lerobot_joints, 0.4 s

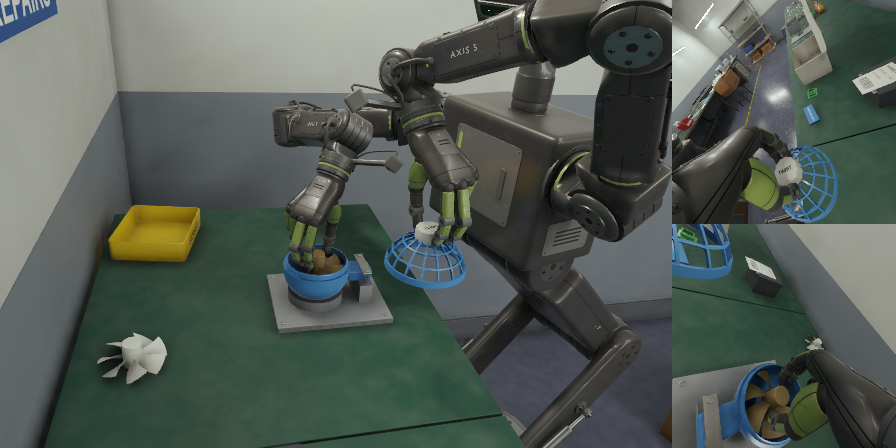R joints 77 40 -71 133 58 -86 59, 389 -64 903, 0 -1 -100, 87 49 -1, 44, tips 15 18 124, 23 76 125, 6 76 125, -10 40 66, -22 39 59. L joints 150 16 -121 115 135 -102 168, 312 138 1039, 0 0 -100, 11 -99 0, 33, tips 15 -23 124, 24 -71 126, 6 -71 125, -10 -43 56, -22 -42 51. Torso joints 319. Camera 755 671 1381, -43 -78 -45, -89 45 6
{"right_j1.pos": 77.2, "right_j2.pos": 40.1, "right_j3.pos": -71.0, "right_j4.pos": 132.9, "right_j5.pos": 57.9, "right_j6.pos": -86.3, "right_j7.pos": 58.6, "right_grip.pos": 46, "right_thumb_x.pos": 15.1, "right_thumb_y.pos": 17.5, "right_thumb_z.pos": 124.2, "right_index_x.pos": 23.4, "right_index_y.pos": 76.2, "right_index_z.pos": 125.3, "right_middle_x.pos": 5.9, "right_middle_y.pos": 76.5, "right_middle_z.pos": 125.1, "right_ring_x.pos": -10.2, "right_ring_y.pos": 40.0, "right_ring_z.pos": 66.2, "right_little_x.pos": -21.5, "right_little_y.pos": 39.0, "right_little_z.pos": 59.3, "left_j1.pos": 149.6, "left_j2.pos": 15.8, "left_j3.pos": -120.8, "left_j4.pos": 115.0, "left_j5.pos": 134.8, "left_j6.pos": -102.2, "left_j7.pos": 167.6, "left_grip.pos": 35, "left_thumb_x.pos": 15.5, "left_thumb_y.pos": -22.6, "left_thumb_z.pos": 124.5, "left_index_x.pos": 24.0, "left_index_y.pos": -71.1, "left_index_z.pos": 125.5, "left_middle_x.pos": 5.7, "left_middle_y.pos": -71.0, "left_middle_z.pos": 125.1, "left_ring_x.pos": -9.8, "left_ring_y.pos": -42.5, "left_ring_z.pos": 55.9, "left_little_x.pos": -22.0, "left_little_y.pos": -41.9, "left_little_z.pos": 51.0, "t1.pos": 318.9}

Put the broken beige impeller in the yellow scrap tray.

{"right_j1.pos": 76.2, "right_j2.pos": 40.3, "right_j3.pos": -71.7, "right_j4.pos": 133.0, "right_j5.pos": 56.5, "right_j6.pos": -85.7, "right_j7.pos": 58.8, "right_grip.pos": 24, "right_thumb_x.pos": 15.8, "right_thumb_y.pos": 27.5, "right_thumb_z.pos": 123.1, "right_index_x.pos": 23.4, "right_index_y.pos": 70.0, "right_index_z.pos": 124.7, "right_middle_x.pos": 5.9, "right_middle_y.pos": 70.3, "right_middle_z.pos": 124.5, "right_ring_x.pos": -10.2, "right_ring_y.pos": 40.0, "right_ring_z.pos": 66.4, "right_little_x.pos": -21.5, "right_little_y.pos": 39.0, "right_little_z.pos": 59.1, "left_j1.pos": 149.6, "left_j2.pos": 15.8, "left_j3.pos": -120.8, "left_j4.pos": 115.0, "left_j5.pos": 134.8, "left_j6.pos": -102.2, "left_j7.pos": 167.6, "left_grip.pos": 19, "left_thumb_x.pos": 17.5, "left_thumb_y.pos": -45.8, "left_thumb_z.pos": 118.4, "left_index_x.pos": 22.4, "left_index_y.pos": -59.1, "left_index_z.pos": 122.6, "left_middle_x.pos": 5.6, "left_middle_y.pos": -60.5, "left_middle_z.pos": 121.6, "left_ring_x.pos": -9.9, "left_ring_y.pos": -42.3, "left_ring_z.pos": 56.0, "left_little_x.pos": -21.7, "left_little_y.pos": -41.9, "left_little_z.pos": 51.0, "t1.pos": 318.9}
